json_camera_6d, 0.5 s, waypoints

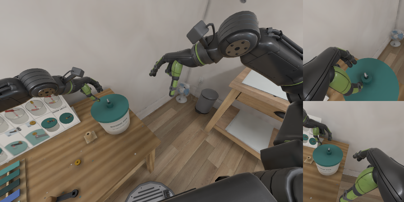R 37 -66 378, -38 71 59, -51 -69 51, 96, tips 15 -12 123, 24 105 124, 6 106 125, -10 40 66, -22 39 59. L -258 -32 516, 34 54 77, 18 77 -62, 48, tips 15 -15 124, 24 -79 125, 6 -78 126, -10 -40 66, -21 -39 60. Base. Camera 620, 0 -70 -71
{"right": {"position": [0.037, -0.066, 0.378], "rotation": [-0.771, 0.107, -0.628, -0.510, -0.693, 0.509], "gripper": 0.096, "thumb": [0.015, -0.012, 0.123], "index": [0.024, 0.105, 0.124], "middle": [0.006, 0.106, 0.125], "ring": [-0.010, 0.040, 0.066], "little": [-0.022, 0.039, 0.059]}, "left": {"position": [-0.258, -0.032, 0.516], "rotation": [0.921, -0.350, -0.168, 0.179, 0.767, -0.616], "gripper": 0.048, "thumb": [0.015, -0.015, 0.124], "index": [0.024, -0.079, 0.125], "middle": [0.006, -0.078, 0.126], "ring": [-0.010, -0.040, 0.066], "little": [-0.021, -0.039, 0.060]}, "base": [0.000, 0.000, 0.000]}

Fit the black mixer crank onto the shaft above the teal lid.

{"right": {"position": [0.035, -0.066, 0.378], "rotation": [-0.772, 0.109, -0.626, -0.511, -0.693, 0.509], "gripper": 0.096, "thumb": [0.015, -0.012, 0.123], "index": [0.023, 0.106, 0.124], "middle": [0.006, 0.106, 0.125], "ring": [-0.010, 0.040, 0.067], "little": [-0.022, 0.039, 0.059]}, "left": {"position": [-0.259, -0.031, 0.516], "rotation": [0.921, -0.351, -0.169, 0.180, 0.767, -0.616], "gripper": 0.048, "thumb": [0.015, -0.015, 0.124], "index": [0.023, -0.079, 0.125], "middle": [0.006, -0.078, 0.126], "ring": [-0.010, -0.040, 0.066], "little": [-0.021, -0.039, 0.060]}, "base": [-0.002, 0.012, 0.224]}
